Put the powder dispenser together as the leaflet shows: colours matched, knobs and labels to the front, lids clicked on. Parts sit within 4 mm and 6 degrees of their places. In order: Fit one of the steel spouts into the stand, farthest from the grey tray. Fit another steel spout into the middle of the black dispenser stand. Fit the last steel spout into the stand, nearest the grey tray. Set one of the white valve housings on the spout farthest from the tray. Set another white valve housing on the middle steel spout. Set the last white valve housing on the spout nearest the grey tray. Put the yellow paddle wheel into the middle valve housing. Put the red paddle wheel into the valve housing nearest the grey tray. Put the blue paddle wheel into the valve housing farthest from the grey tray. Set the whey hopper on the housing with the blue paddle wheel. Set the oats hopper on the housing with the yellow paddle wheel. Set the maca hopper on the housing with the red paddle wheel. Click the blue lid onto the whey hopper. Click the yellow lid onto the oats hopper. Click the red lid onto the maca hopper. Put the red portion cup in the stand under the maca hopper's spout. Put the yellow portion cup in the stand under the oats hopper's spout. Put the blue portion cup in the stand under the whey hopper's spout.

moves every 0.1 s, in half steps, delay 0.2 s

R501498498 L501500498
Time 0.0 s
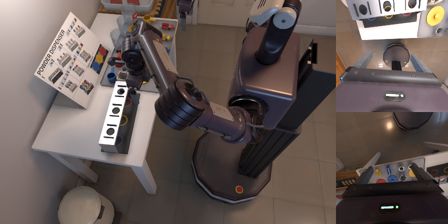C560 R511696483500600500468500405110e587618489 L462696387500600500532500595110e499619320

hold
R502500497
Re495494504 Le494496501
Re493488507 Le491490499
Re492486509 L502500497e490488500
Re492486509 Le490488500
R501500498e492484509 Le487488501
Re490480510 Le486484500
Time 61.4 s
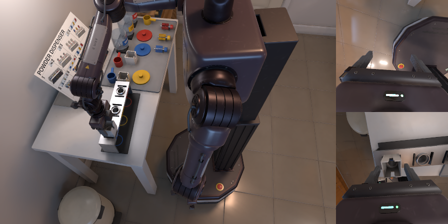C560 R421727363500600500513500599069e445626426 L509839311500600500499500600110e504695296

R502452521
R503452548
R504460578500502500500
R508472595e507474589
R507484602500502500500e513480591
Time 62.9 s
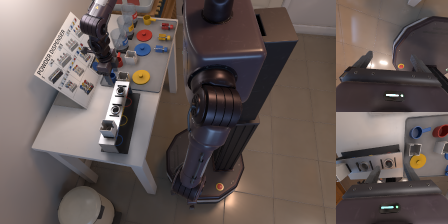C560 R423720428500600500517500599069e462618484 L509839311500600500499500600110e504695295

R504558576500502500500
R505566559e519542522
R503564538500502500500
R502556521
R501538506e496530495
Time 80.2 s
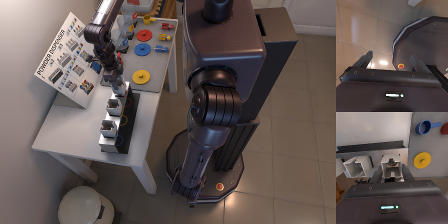C560 R428725417500600500512500599051e457627478 L509839311500600500499500600110e504695296

hold
hold
R502500501500500500518
hold
hold
hold
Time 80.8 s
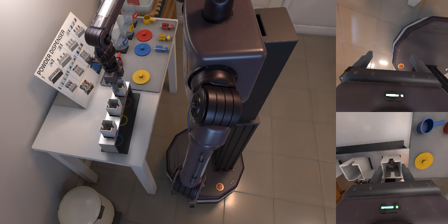C560 R427727417500600500513500599051e457628478 L509839311500600500499500600110e504695296

hold
hold
R503496499
R503488499
R503478502
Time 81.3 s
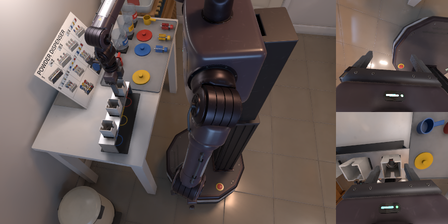C560 R428727417501600500513500599069e457628478 L509839311500600500499500600110e504695296

R508466513
R515456527500500500476
R529462554
R543478578
R550492593500502500500
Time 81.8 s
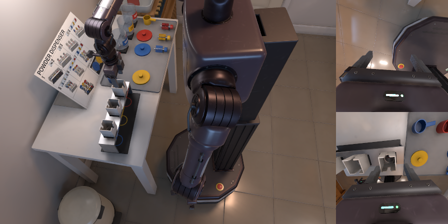C560 R431719424500600500513500599069e462624485 L509839311500600500499500600110e504695296

R552500594
R552506594
R550508593500502500500
R550512593
R550514593502502501500
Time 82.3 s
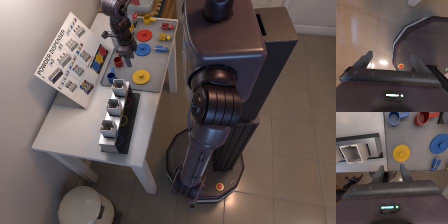C560 R445719450500600499515501599045e488626504 L509839311500600500499500600110e504695296

R552518594
R550520593
R550524590501502498500
R550526590e590514499
R550528590500502500500e585514496
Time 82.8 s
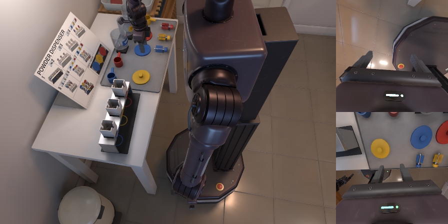C560 R458725476500600500516500599045e517629511 L509839311500600500499500600110e504695296

R548530589e576508492
R548532589502502501500e561506489
R546536588e551504489
R548538586e536500491
R547538583500502500500e525500493
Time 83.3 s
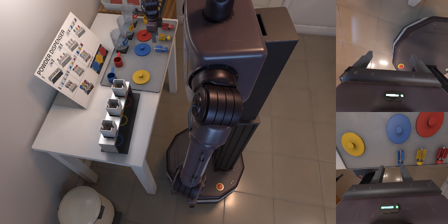C560 R472734502500600500518500598045e538632509 L509839311500600500499500600110e504695296

R545540582e515498496
R542540577502502501500e503496499
R536538564e497498501
R528532548e488502504
R516524530
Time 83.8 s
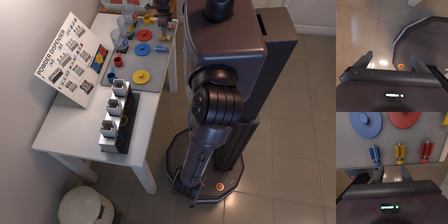C560 R483746524500600500519500598045e541631508 L509839311500600500499500600110e503695295

R510516514
R505508503
hold
hold
hold
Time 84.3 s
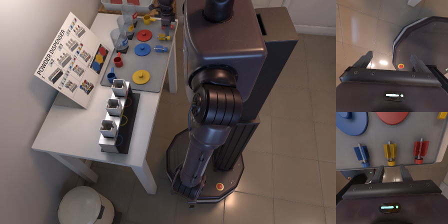C560 R486750529500600500519500598045e538631509 L509839311500600500499500600110e504695296

hold
hold
R501498496
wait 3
R501502498e491494503
R501510498500502500500e479490505
